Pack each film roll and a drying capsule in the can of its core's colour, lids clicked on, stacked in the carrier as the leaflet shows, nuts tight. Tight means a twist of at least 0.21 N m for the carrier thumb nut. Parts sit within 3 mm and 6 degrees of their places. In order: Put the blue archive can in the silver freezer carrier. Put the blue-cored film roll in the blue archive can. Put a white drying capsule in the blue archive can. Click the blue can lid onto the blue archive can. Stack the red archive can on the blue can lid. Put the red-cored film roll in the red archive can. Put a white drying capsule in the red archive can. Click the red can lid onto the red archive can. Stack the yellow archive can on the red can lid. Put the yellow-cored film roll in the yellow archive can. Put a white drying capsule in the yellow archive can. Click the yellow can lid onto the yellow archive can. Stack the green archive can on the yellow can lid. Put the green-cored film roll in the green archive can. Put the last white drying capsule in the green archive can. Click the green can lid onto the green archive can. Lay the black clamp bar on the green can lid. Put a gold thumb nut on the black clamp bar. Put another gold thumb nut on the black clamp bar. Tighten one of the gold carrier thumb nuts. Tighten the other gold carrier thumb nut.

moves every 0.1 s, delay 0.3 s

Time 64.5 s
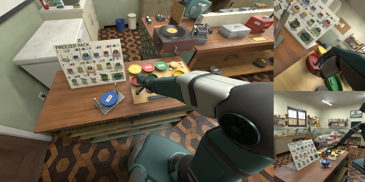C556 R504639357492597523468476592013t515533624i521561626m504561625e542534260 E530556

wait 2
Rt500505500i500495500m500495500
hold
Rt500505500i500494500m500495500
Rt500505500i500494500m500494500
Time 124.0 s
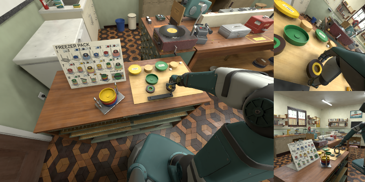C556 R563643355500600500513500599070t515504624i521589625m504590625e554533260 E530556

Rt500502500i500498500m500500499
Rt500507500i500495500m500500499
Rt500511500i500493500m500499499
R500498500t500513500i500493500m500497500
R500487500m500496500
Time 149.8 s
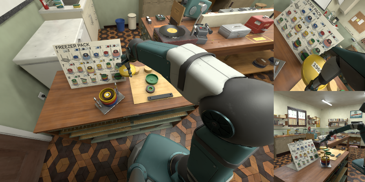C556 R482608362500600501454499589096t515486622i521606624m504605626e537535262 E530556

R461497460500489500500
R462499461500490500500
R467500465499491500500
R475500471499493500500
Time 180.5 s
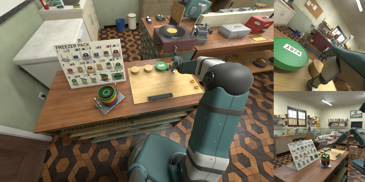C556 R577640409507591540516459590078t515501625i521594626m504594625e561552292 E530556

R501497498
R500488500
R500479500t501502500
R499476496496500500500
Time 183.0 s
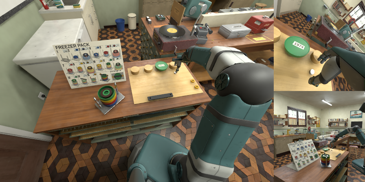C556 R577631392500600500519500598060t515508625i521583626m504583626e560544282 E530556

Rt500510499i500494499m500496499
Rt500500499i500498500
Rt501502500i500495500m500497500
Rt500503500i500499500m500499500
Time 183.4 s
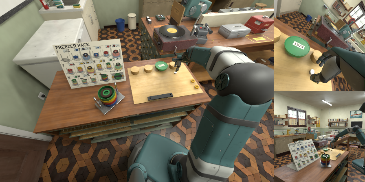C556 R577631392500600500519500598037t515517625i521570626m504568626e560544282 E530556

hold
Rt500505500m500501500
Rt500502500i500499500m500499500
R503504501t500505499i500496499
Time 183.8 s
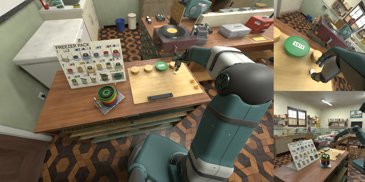C556 R577631392500600500519500598029t515522624i521566625m504566625e560544282 E530556

R506512503500501500500t500502500i500499500m500499500
R507518504t500501500i500502500m500501500
R506519503500501500500i500503501
R504517501
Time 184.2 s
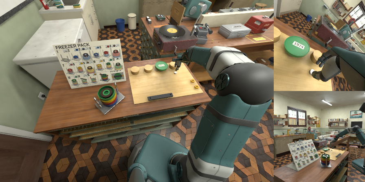C556 R578631392500600500519500598024t515526624i521565625m504566625e560545283 E530556

R501514500
R500513500
R500512500
R500509500
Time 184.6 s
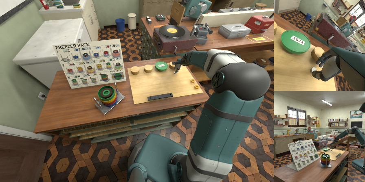C556 R580639393500600500520500598024t515527624i521567625m504566625e562548286 E530556

hold
R500501500
hold
hold
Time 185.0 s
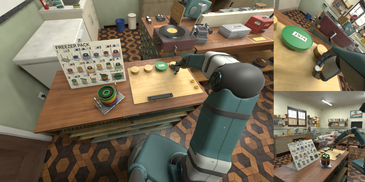C556 R580644393500600500520500598024t515527624i521567625m504567625e562549288 E530556

Rt500504500i500495500m500495500
hold
Rt500504500i500494500
Rt500503500i500494500m500495500
Rt500498500i500494500m500495500
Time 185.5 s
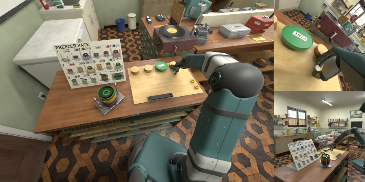C556 R580644393500600500520500598021t515529624i521565626m504564625e562549289 E530556

Rt500501500i500498499m500500499
Rt500507498i500497498m500500499
Rt501511497
R500494500t501509498m500499500
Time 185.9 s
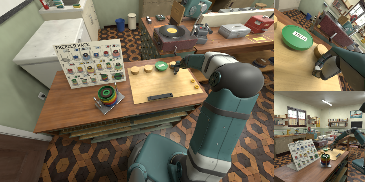C556 R580644393500600500520500598016t515529625i521560626m504560626e562549288 E530556

R500483500i499495499m500497499
R496472499500499500500
R489464498500498500500
R477467496500496500500
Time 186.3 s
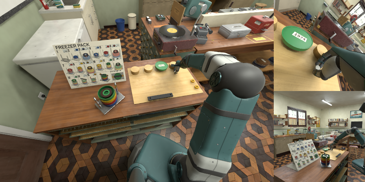C556 R580643393500600500520500598014t515532624i522561625m504562625e562549288 E530556

R462477494500494500500
R452484492499492500500
R449486489499491500500
R449488487500491500500
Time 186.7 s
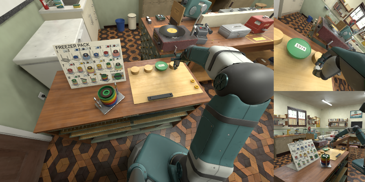C556 R572629392500600501516499599014t515531624i521560626m504561625e559544283 E530556

R449488486500491500500
R450488484500491500500
R450488481500491500500
R451488479499491500500
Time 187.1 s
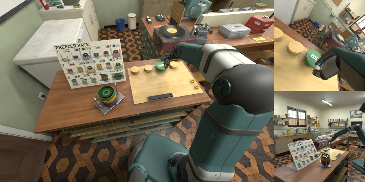C556 R551623387500600500502500600014t515531624i521560626m504561625e553540276 E530556

R452488478499491500500
R452487476500491501500
R453487473500490501500
R455487471500490500500
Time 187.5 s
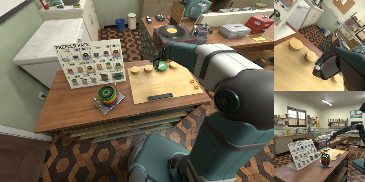C556 R530618379500600500488500599014t515531624i521560626m504561625e548536269 E530556

R456487470499490500500
R457487468499490500500
R458486467500490501500
R458487466500490501500
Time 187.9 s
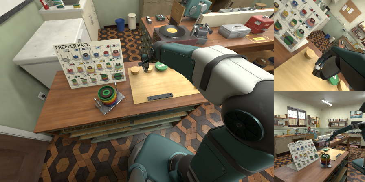C556 R511612367500600501473499596014t515531624i521560626m504561625e545533260 E530556

R457489466499489500500
R456491468499489500500
R454494470499489500500
R452497472499489500500
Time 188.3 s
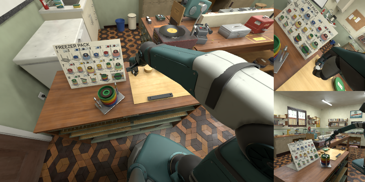C556 R493606353500600501458499591014t515531624i521560626m504561625e544531251 E530556

R450498474500489501500
R450499474500489501500
R453500472500489500500
R459500474500490500500
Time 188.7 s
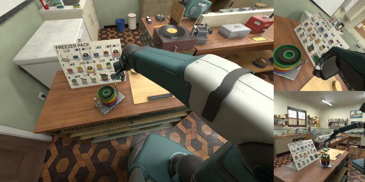C556 R474604341501600500443500582014t515531624i521560626m504561625e542531248 E530556

R468500479500493501500
R480501486499496501500
R491500493
hold
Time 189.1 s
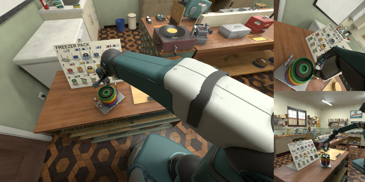C556 R456604331500600500431500572014t515531624i521560626m504561625e538532249 E530556

hold
R499500499
hold
hold
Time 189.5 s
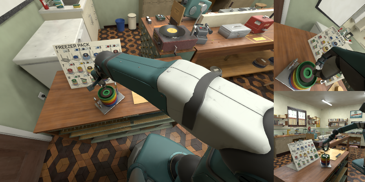C556 R452604328500600500430500571014t515531624i521560626m504561625e536532249 E530556

hold
R500511500
R500522500
R499527500
R500527500
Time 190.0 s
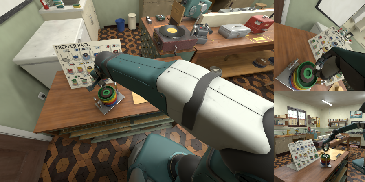C556 R452604328500600500430500571014t515531624i521560626m504561625e536532249 E530556

R500522500
R500515500
R500508500
hold
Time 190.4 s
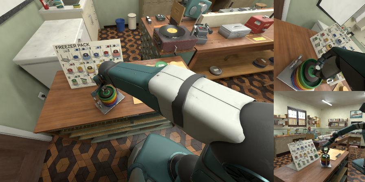C556 R452615328500600500430500571014t515531624i521560626m504561625e534533252 E530556

hold
Rt500505499i500496499
Rt500502500i500499500m500499500
Rt500499500i500501500m500501500
Rt500497500i500503500m500504500
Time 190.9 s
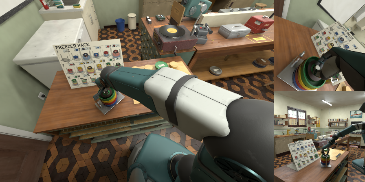C556 R452619328500600500430500571014t515531624i521560626m504561625e533533253 E530556

Rt500496500i500505500m500505500
hold
Rt500499500i500504500
Rm500501500
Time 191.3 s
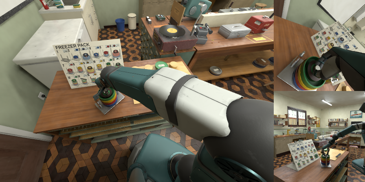C556 R452619328500600500430500571018t515530624i521562626m504562625e533533253 E530556

R500498499
R500488499
R500476500
R501472500
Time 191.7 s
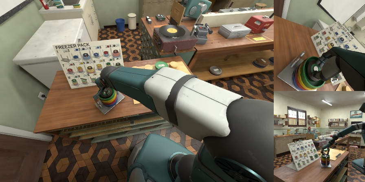C556 R452619328500600500430500571025t515527624i521567626m504566625e533533253 E530556

R501474500
R500484500
hold
hold
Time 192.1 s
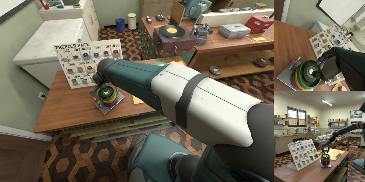C556 R452609328500600500430500571025t515527624i521567626m504566625e535532251 E530556

hold
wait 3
R510499509500502500500t500488500i500511500m500511500
R520498518500505500500t500477500i500523500m500522500
R531497526500508500500t500467500i500532500m500529501
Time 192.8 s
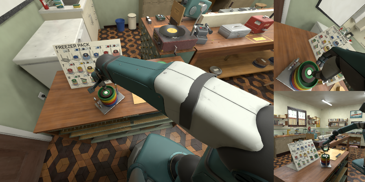C556 R452607328500600500430500571025t515527624i521567626m504566625e536532250 E530556

R540496531500510500500t500466496i500535494m500534497
R544496533500512500500t500475494i500523493
R546497535500512500500t500485494m500516495
R545500538501511500500t500493497i500508496
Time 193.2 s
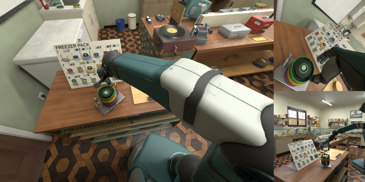C556 R460606335500600500435500576066t515507625i521589627m504587626e538532250 E530556

R543503540501511500500
R541506543500511500500
R538508544500510499500m500501500
R538510545500510500500
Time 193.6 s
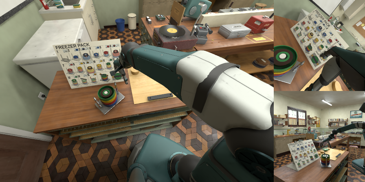C556 R478605349500600500449500586096t515481619i521609623m504612622e540532253 E530556

R539510544501510500500
R540510542501509500500
R541510540501509500500
R543510538501509500500
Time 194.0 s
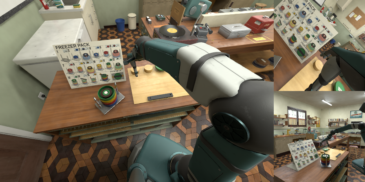C556 R494608367500600499464501593096t515480619i521611622m504613621e540535262 E530556

R545510536501509500500
R547510535501509500500
R548509533501509500500
R549509531501508500500
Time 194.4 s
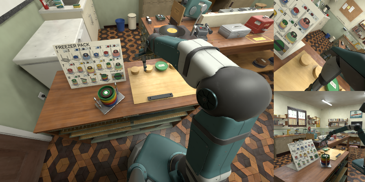C556 R511613385500600499478501597096t515480619i521611622m504614621e542539274 E530556

R549510528500508499500
R549512526500508500500
R546514523501508500500
R534517515501505500500
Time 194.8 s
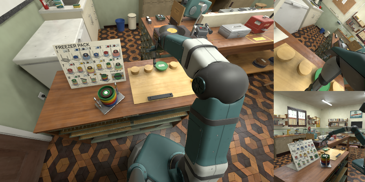C556 R531617399500600500491500600096t515480619i521611622m504614621e546545284 E530556

R520518508501503500500
R510511503
hold
R501500500
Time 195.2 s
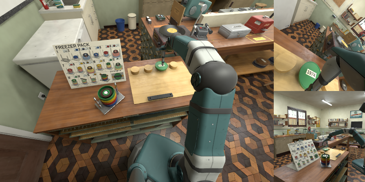C556 R549623408500600499502501600096t515480619i521611622m504614621e551552293 E530556

hold
hold
hold
hold
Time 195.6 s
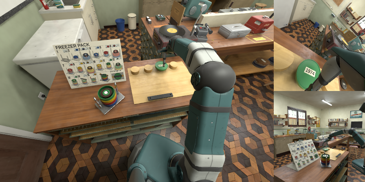C556 R552626409500600500503500600096t515480619i521611622m504614621e553553294 E530556

R500508500
R500516500
R500522500
R500525499
R500523499
